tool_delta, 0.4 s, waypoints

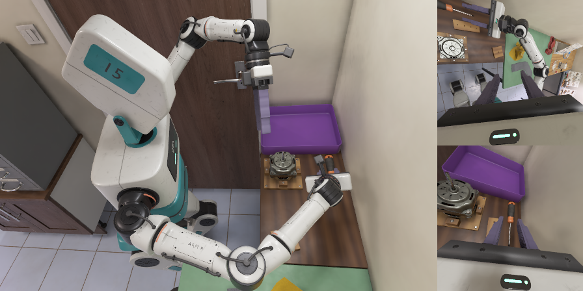R 268 860 564, 28 67 69, 96 -25 -15, 39. L 42 568 543, 0 79 -61, 13 -60 -79, 60. Base. Camera 970, -11 75 65, 99 15 0

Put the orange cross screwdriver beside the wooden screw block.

R516489462501500500500 L501499500500500501500 B500500500
